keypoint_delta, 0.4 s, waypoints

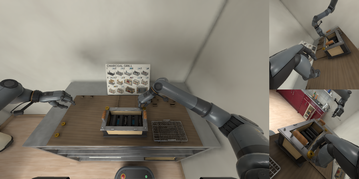R 62 544 364, -1 100 0, -98 -1 -18, 2, tips 10 34 121, 25 60 124, 6 44 64, -14 42 56. L -404 462 326, 28 95 13, -86 31 -39, 20, tips 17 -21 123, 26 -71 125, 6 -44 75, -13 -41 67. Base. Head 0 45. Camera 693, 0 71 70, 100 0 0

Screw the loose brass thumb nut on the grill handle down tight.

R503499498497500495506500504t517529487i498469483m500501499r500501500 L501499498496501499504498503t500500500i500500500m500500500r500500500 B500500500 E500501
